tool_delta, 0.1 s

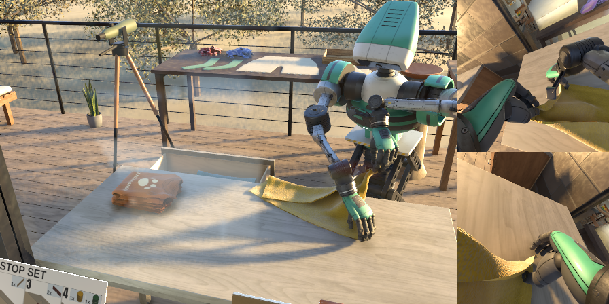R 408 904 1190, -4 100 4, 59 6 -80, 50, tips 15 14 124, 21 79 126, 4 79 125, -13 80 122, -28 82 109. L 482 734 1318, -9 100 -1, -16 0 99, 0, tips 14 -40 125, 21 -55 127, 3 -55 127, -12 -47 122, -27 -49 109. Base. Camera 1733, -2 45 89, 100 4 0

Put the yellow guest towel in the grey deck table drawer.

R501500503500500500499t500500500i500500500m500500500r500499500l500500500 L500500500t506459477i498526488m502514493r500500500l500500500 B500500500
